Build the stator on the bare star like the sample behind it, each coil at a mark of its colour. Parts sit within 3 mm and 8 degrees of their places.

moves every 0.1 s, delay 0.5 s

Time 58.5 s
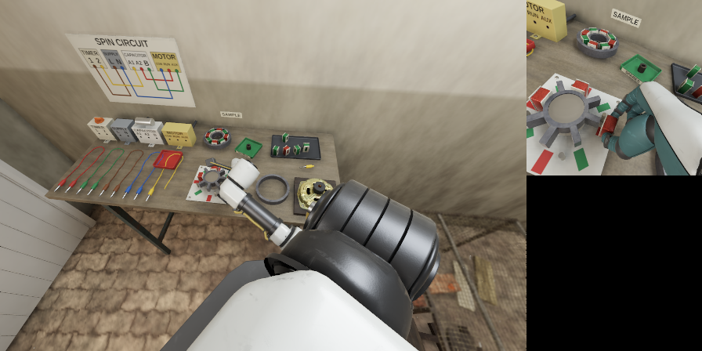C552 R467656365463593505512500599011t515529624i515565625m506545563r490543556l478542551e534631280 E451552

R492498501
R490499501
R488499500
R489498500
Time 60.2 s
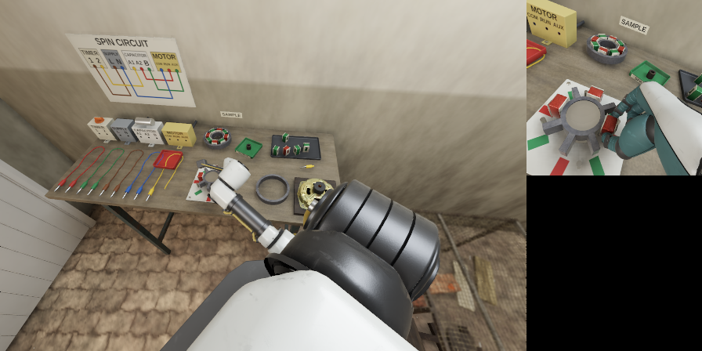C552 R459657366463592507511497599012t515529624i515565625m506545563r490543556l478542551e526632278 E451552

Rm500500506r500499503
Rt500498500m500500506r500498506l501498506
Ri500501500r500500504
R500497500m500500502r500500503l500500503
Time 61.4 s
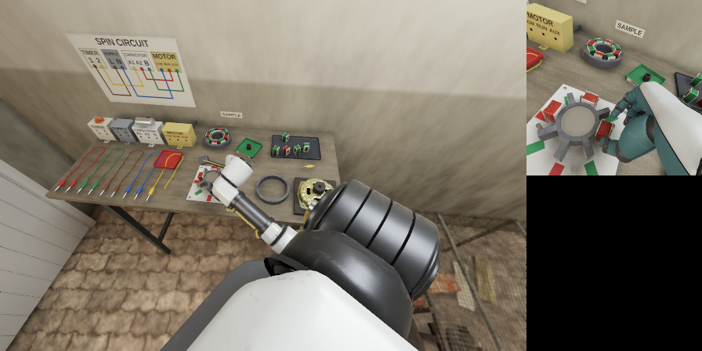C552 R462653369462592508512496599023t515520624i515571625m506545571r490541564l478539558e529631281 E451552

R545501539502512508500
R545501539503512508500
R545502539503511507500
R545502539503511507500
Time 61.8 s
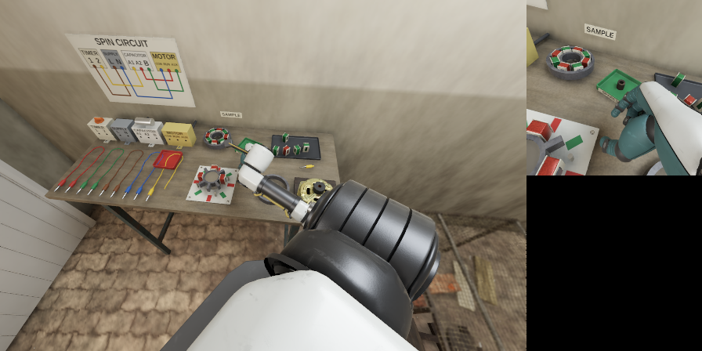C552 R479652384455589513523497597021t515522624i515572625m506544573r490541566l479539559e551621296 E451552

R544501539503510507500
R543501538503509506500
R538500534503508504500
R533501528502507503500
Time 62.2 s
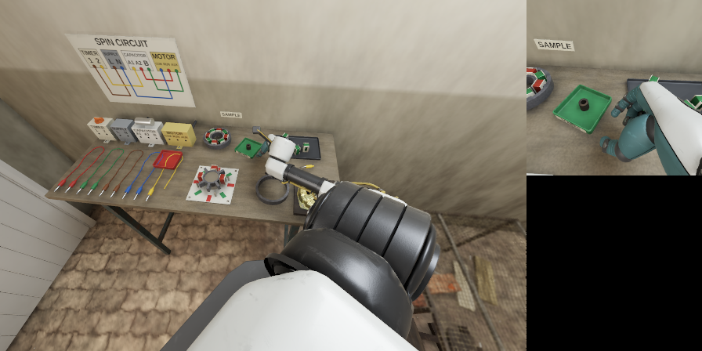C552 R499652402448583523539499592020t515522624i515572625m506543574r490540566l479539559e566608305 E451552

R524500521502504502500
R517499515501502501500
R509499507
hold
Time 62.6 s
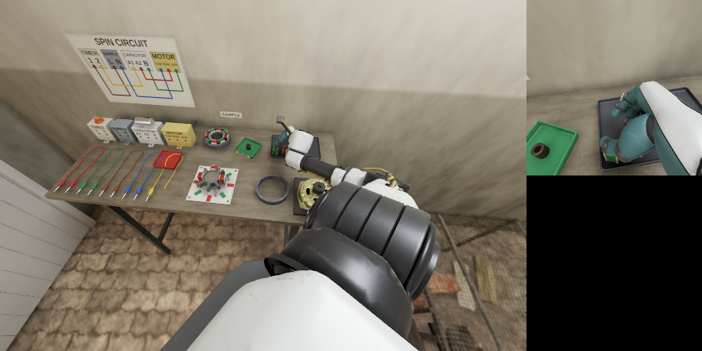C552 R518653419444576534551500586020t515522624i515572625m506543574r490540566l479539559e569601311 E451552

hold
hold
hold
hold
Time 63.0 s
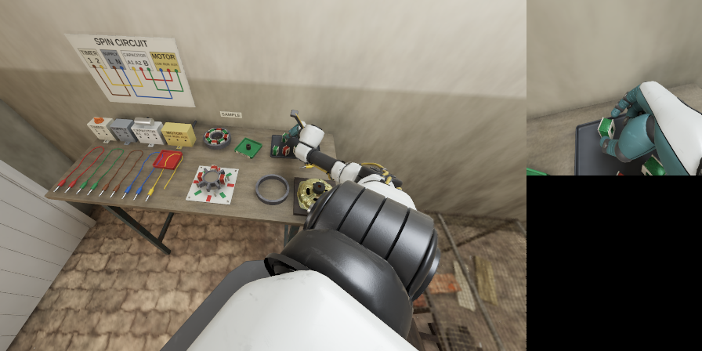C552 R529654429444573539557500582020t515522624i515572625m506543574r490540566l479539559e565601314 E451552

R498498499
hold
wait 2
R497507500
R495515502
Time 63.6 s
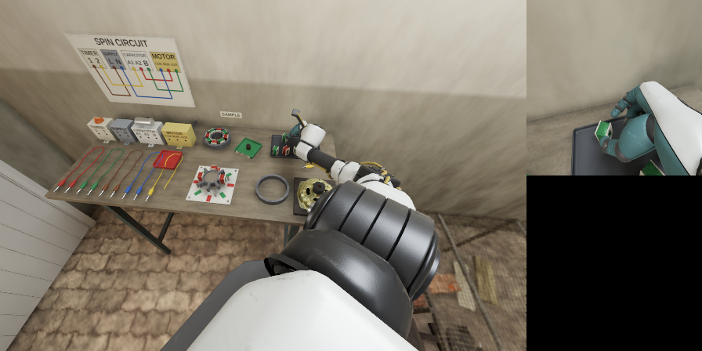C552 R530654430444573539557500582020t515522624i515572625m506543574r490540566l479539559e565601315 E451552

R494516503t500504500i500496500
R494511503
R495506501t500508500i500491500
R497502500t500504499i500496499
Rt500502500i500497500
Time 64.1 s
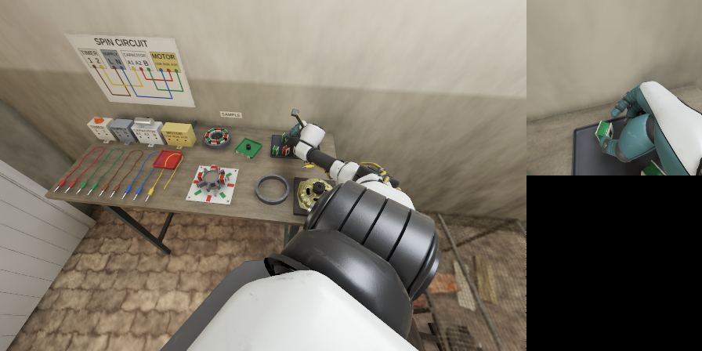C552 R530655430444573539557500582020t515522624i515572625m506543574r490540566l479539559e563602315 E451552

Rt500503499i501496499
R500498498500499500500t500509498i501491498m500500497r500500497l500500498
R500496498t501514496i502487496
R499483498m500500497r500500497l501500497
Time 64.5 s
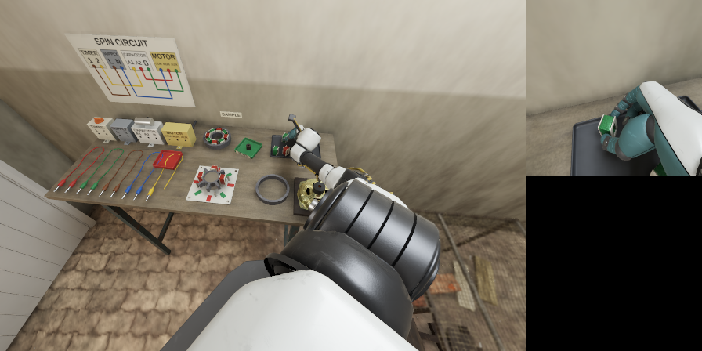C552 R528661432444573539557500582013t515527624i515567625m506543574r490540566l479539559e556606315 E451552

R496470496500498500500i501487497m500500497r500500497
R483467486501491500500i501487496m500500497r500500497l501500498
R469473474500483500500m500500497r500500497l500500498
R459484467500478500500m500500497r500500497l500500498
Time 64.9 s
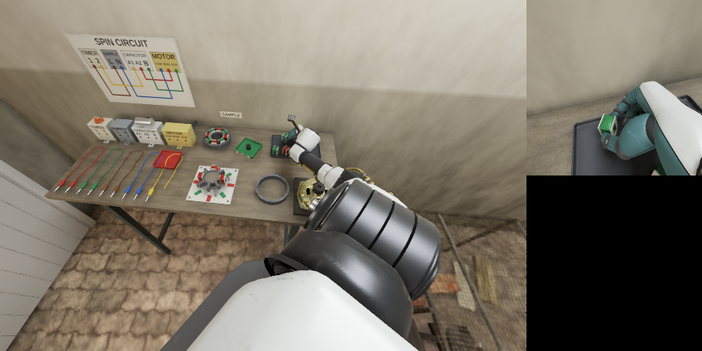C552 R527662432444573539557500583011t515528624i516565625m506543573r490540565l479539559e555606316 E451552

R456493465500476500500
R460498468500477500500m500500497r500501498l500501498
R467498474500480500500
R471498478500482500500
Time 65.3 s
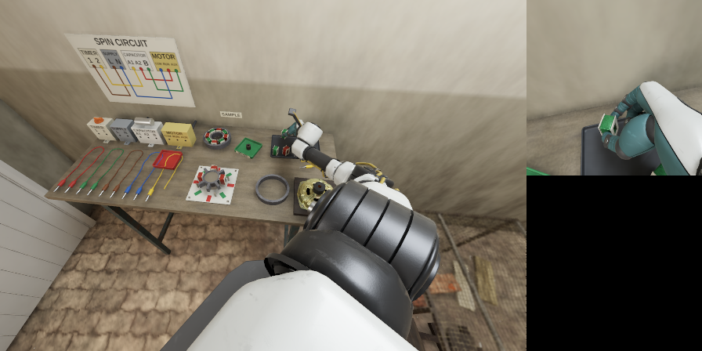C552 R523652428441573534549500587010t515529624i515565625m507544568r490540561l479539555e567599315 E451552

R474497480500483500500m500501498r499501499l500501499
R475497481500484500500
R476497481500484500500
R475498480500484500500r500501499l500501499
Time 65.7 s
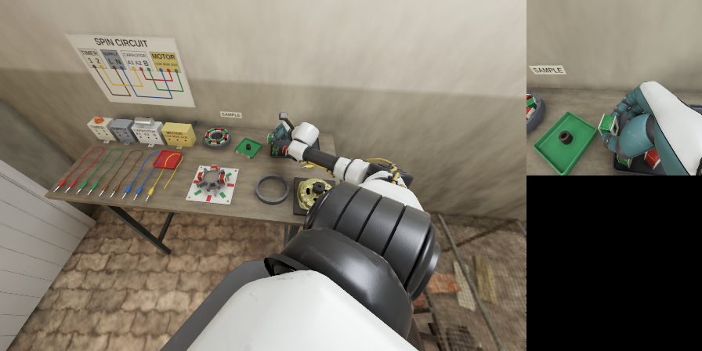C552 R507649416434573515522500598010t515529624i515565625m507544565r491540558l479540553e570597314 E451552

R475498480500484500500
R472498479500483499500
R469497477500482499500
R462498471500479500500
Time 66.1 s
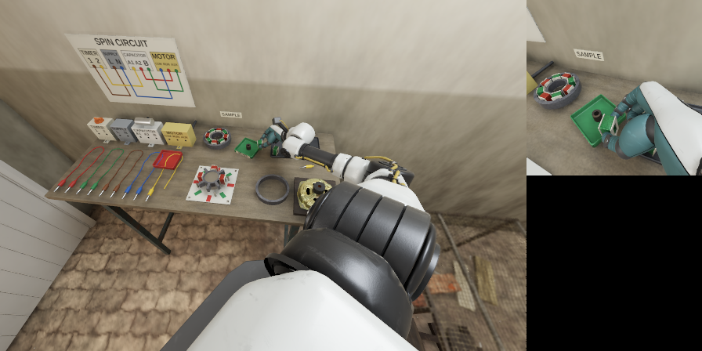C552 R496649407432573498497500600011t515529624i515565625m507545563r490541557l478541552e570596315 E451552

R458500468500478500500
R460506470500481500500
R467511475500485500500
R478515482500490500500
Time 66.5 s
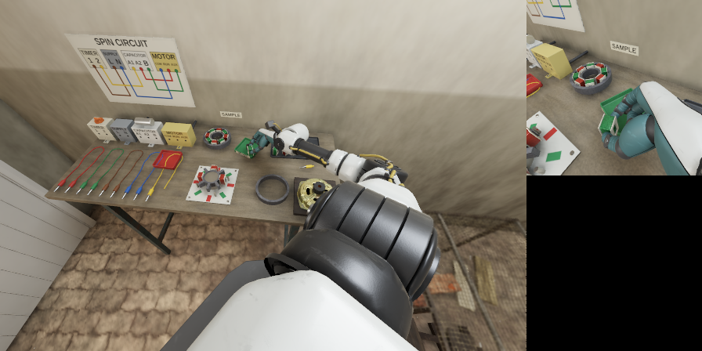C552 R485649398434573482473500596011t515529624i515565625m507545562r490542556l478542551e567597317 E451552

R488516490500495500500
R495510496
R499503498
hold
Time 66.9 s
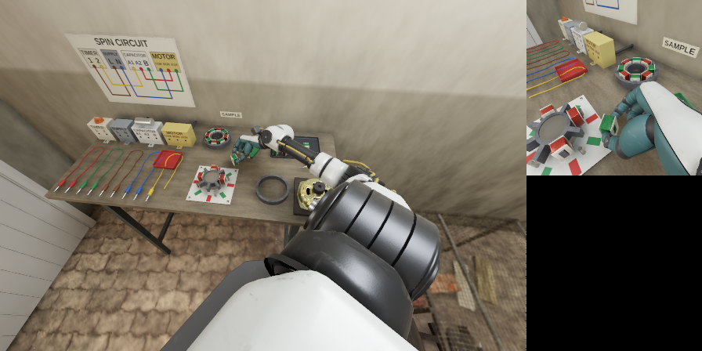C552 R469650385442573464446500584011t515529624i515565625m507545562r490542556l478542551e556605316 E451552

hold
hold
hold
hold
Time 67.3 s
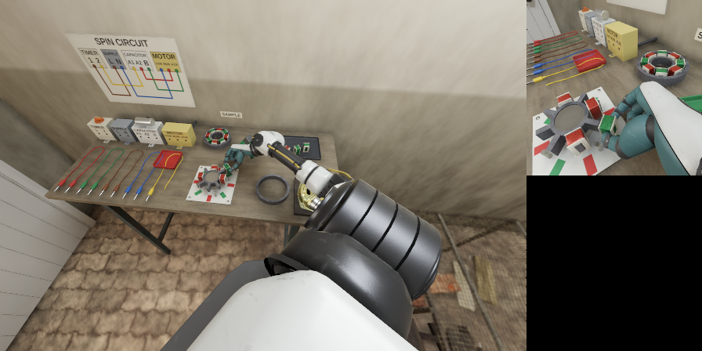C552 R463657380446573458438500579011t515529624i515565625m507545562r490542556l478542551e548611315 E451552

R501498500
hold
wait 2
R498498497
R497498496500500501500
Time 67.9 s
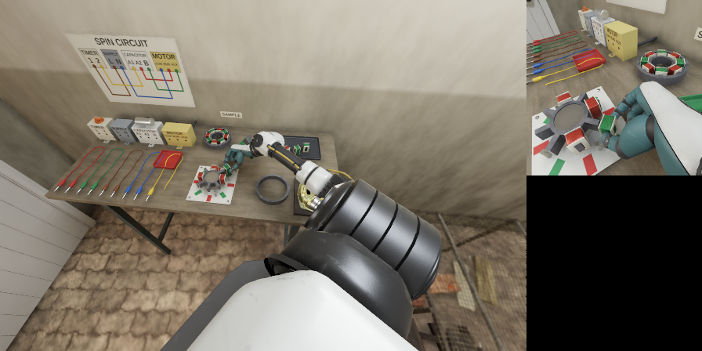C552 R463657380446573458439500579011t515529624i515565625m507545562r490542556l478542551e548611315 E451552

R496498496
R496498496
R495498495
R495498495
R494498494
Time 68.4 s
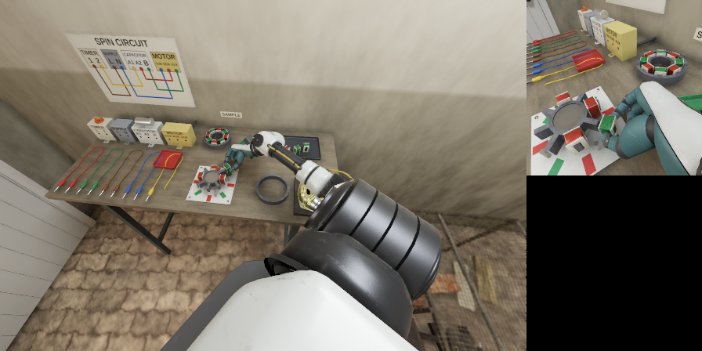C552 R463657380446573458439500579011t515529624i515565625m507545562r490542556l478542551e548611315 E451552

R493498494
hold
R498498498
hold
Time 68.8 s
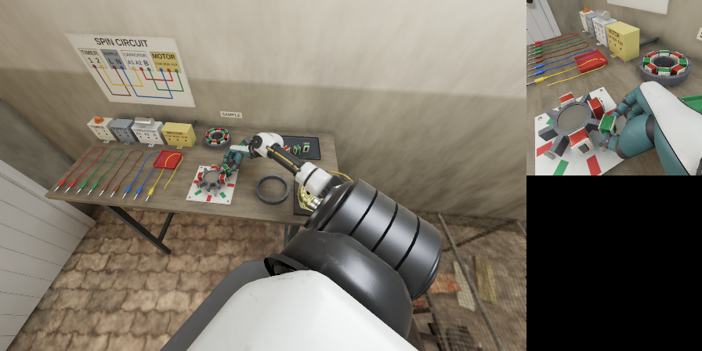C552 R461657379445573458439499579011t515529624i515565625m507545562r490542556l478542551e548611314 E451552

hold
Rt500506499i501493499
Rt499500500i500499500
Rt500498500i500502500
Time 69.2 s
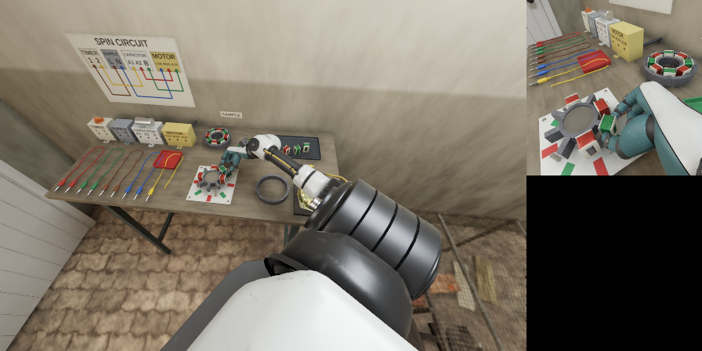C552 R459657377445573458439499579011t515529624i515565625m507545562r490542556l478542551e547613313 E451552

Rt500497500i500504500
hold
Ri500502500m500500501
Rt500498500i500501500m500499505r500498503l500500503
Ri500501500m500498507r500498506l501498505
Ri500501500m500499507r500499505l501497506
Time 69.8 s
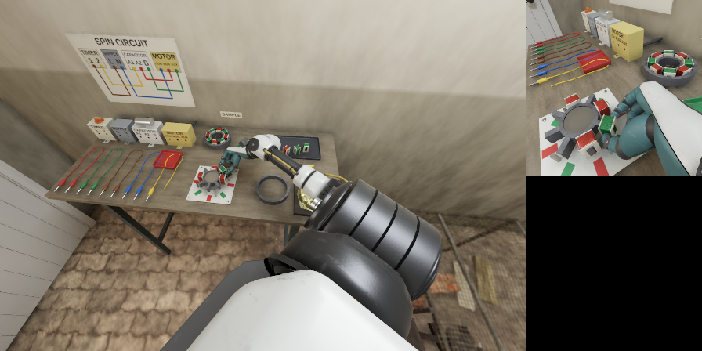C552 R459657377445573458439499579013t514527624i515566625m507545562r490542556l478542551e547613313 E451552

Rt500499500m499500506r500500503l500499503
R503499501m500500502r500500502l500500502
R509501505m500500502r500500502l500500502
R510502507t501504500i500495500m500501502r500500504l501499503
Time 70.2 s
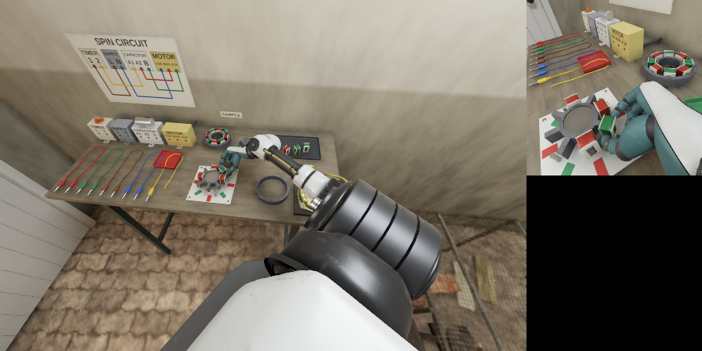C552 R459657377445573458439499579017t515525624i515569625m507544566r490541558l478542553e547613313 E451552

R506501504r500500503
Ri500495500
Rt500503500i500495500m500500501
R498498497i500495500
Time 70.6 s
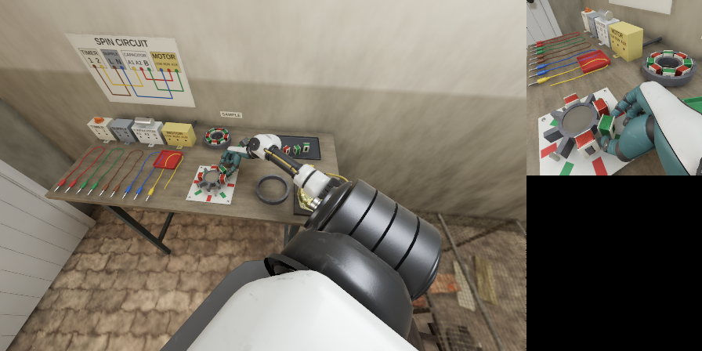C552 R460657378445573458439499579018t514524624i515571625m506543572r490540563l478540557e547613313 E451552

R496499496t500503501
R494499495t500503501
R494498495t500502499i501497499l500500499
R495498496t500502500i500500499
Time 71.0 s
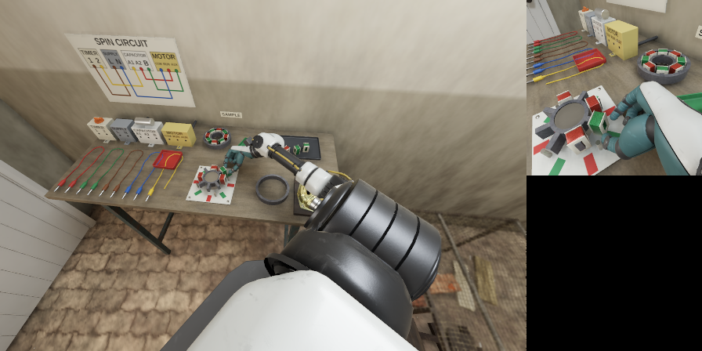C552 R462658380445573458439499579012t515527624i515566626m506544574r490540566l479539560e548611314 E451552

R497499497i500501500
R502493500500500499500t500492500i499511500
R510484504501500498500t500491500i499510501
R523481510505501494500
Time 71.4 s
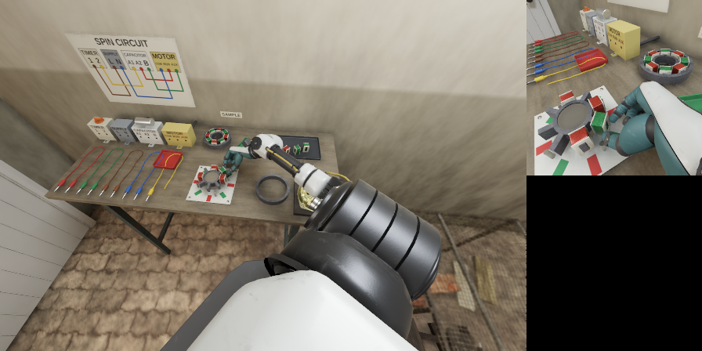C552 R461658378445573458439499579007t515530625i515561626m506543574r490540566l479539560e548612314 E451552

R538486514509503488500i500503500
R546492517512505483500
R546496517514505481500
R543497516514505479500
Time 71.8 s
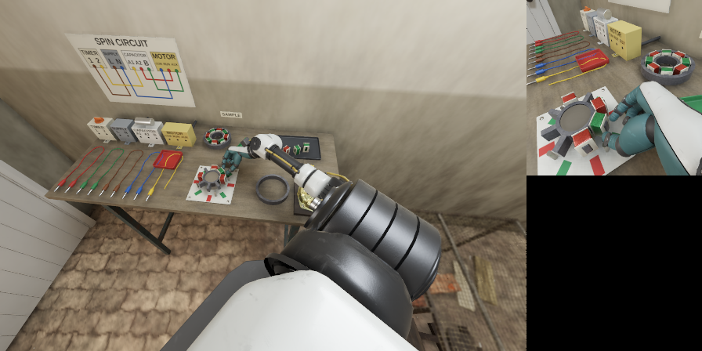C552 R461656378446573458439500579012t515528625i515566625m506544574r490540566l479539559e548612313 E451552

R539498515514506479500
R537499514513506479500
R537500514513506478500
R539500515513506477500
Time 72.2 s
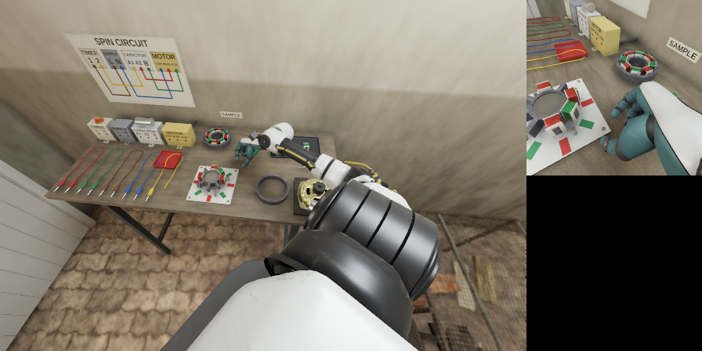C552 R478652386460587472443500582020t515523625i515571625m506544574r490540566l479539559e560604316 E451552

R541500516513506476500
R543501517512506475500
R545502518511506475500
R543502518510505477500
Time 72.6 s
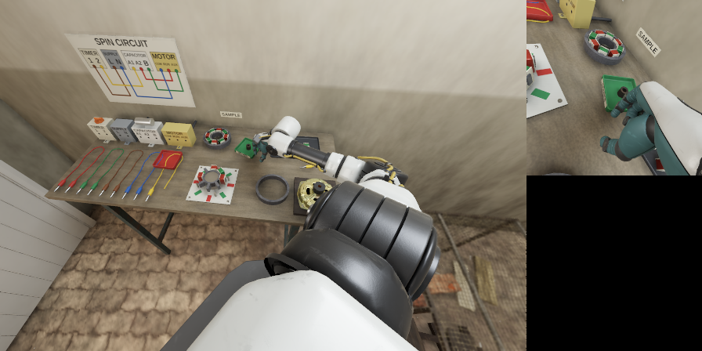C552 R496653393487599493450500587020t515523625i515571625m506544574r490540566l479539559e568597315 E451552

R539501516508504482500
R532500512505503487500
R524500509503502492500
R515500506
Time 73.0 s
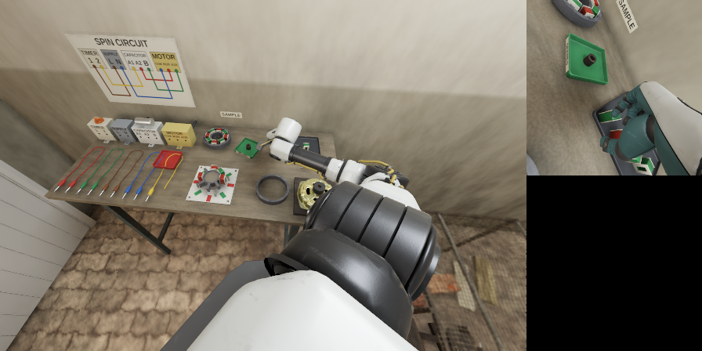C552 R515653401522597511458500591020t515523625i515571625m506544574r490540566l479539559e569599314 E451552

R506499502
hold
R499498499
hold
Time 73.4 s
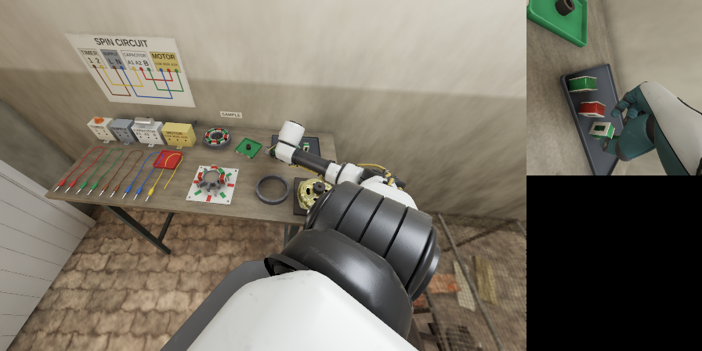C552 R532654408545588518463500593020t515523625i515571625m506544574r490540566l479539559e567601312 E451552

R499500500
R499502502
R499506503
R502511503
R504513502t500501500i500498500
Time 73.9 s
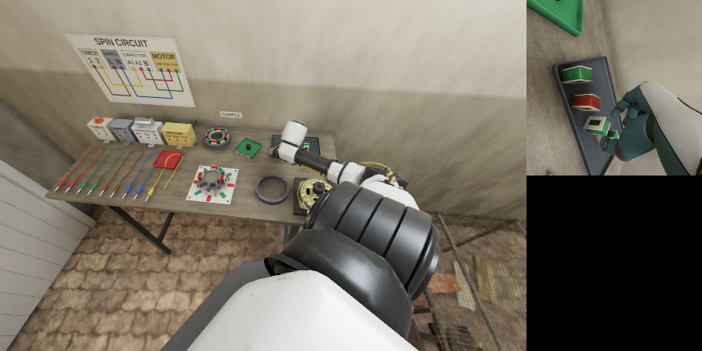C552 R535654409546587518463500593020t515523625i515571625m506544574r490540566l479539559e568600313 E451552

R503510501501500499500
R502507500t500506500i500489500
R501503500i500490500
Rt500505500i500495500
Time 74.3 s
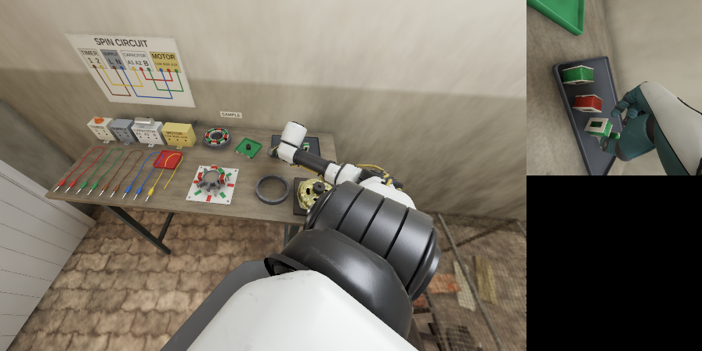C552 R535656410546587518463500593020t515523625i515571625m506544574r490540566l479539559e566601313 E451552

R500500499t500504499i500497499
Rt501510497i501492497m500500498r500500498l500500499
Rt501514496i502487496m500500497r500500497l501500497
R499491499t502515496i503486496m500500497r500500497
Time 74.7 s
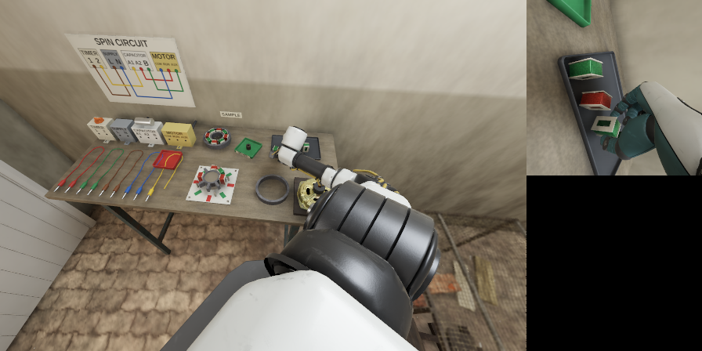C552 R537661411547586519463500593013t515526625i515565626m506543574r490540566l479539559e564605311 E451552

R499478499m500500497r500500497l501501497
R493465496500499500500m500500497r500500497
R482459489500498500500i501486495m500500497r500500497l500500498
R469466481500497500500m500500497r500500497l500500498
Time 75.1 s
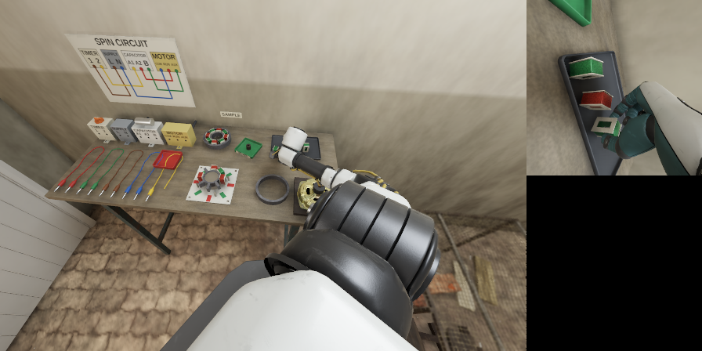C552 R537661411547586519463500593011t515527624i515564625m506544573r490540565l479539559e563605311 E451552

R457480475499496500500
R450492471499495500500m500500497r500501497l500501498
R447496470500494500500
R447497470500494500500m500500497l500501498
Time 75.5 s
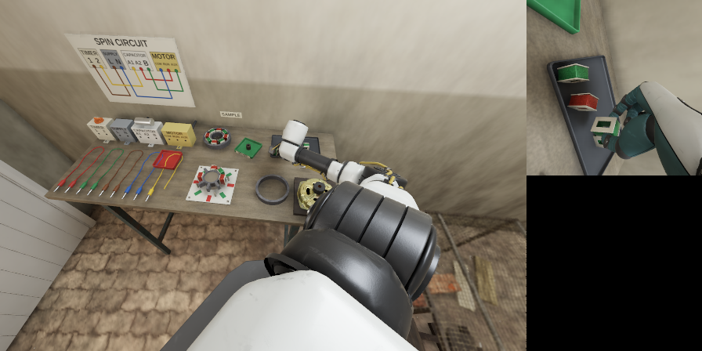C552 R535652410547586519463500593011t515528624i517563625m507544569r490540561l479540555e568599313 E451552

R448497471500495500500
R448498471500494500500m500501498r499501499l500501499
R449498470500494500500
R449497470500494500500
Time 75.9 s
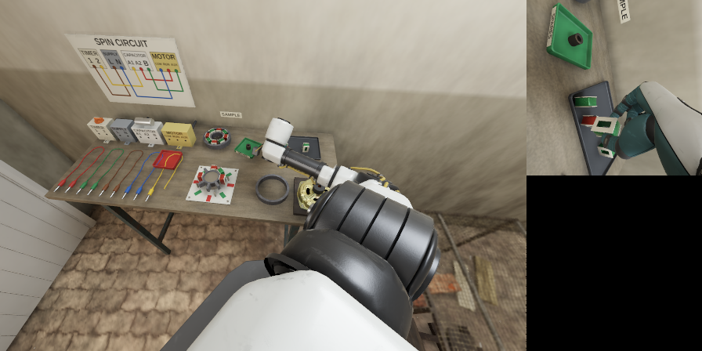C552 R517644400545587522457500590011t515527624i515563625m507544566r490540558l479540552e564604312 E451552

R449497470500494500500r500502499
R449498470500495500500
R450498470500495500500
R454498473500496500500
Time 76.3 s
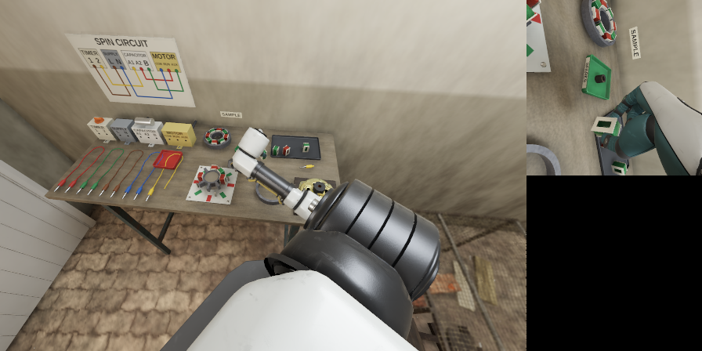C552 R495644388543587526449500586011t515528624i515563625m507545563r490541556l478542551e543621302 E451552

R460498477500497500500
R468498481500498500500
R476498485
R485498490
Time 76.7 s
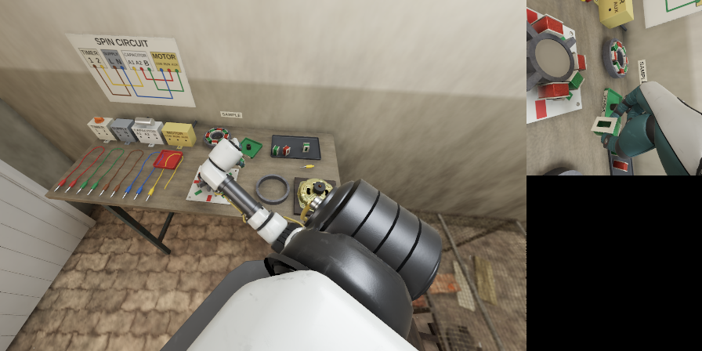C552 R473643375541586529442500582012t515527624i515563625m507545563r490543556l478542551e519629288 E451552

hold
hold
R500499499
hold
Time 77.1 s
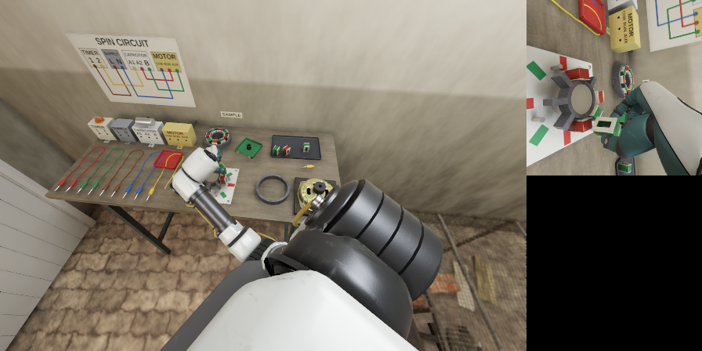C552 R457643367540586531439500579012t515527624i515563625m507545563r490543556l478542551e501628278 E451552

B502504500
B506515500
B511530500
B516542500
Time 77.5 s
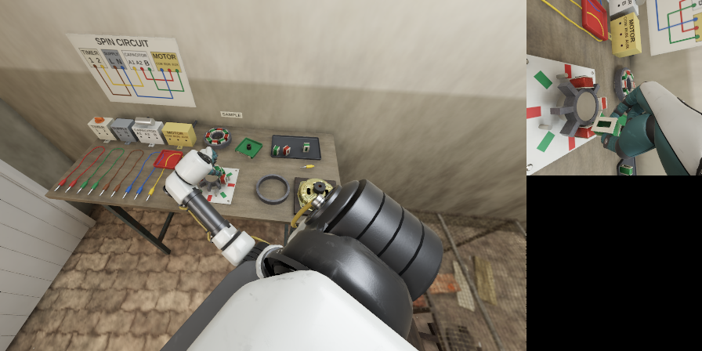C552 R455643365540586531439500579012t515527624i515563625m507545563r490543556l478542551e497628275 E451552

B519548500
B519548500
B515540500
B510525500
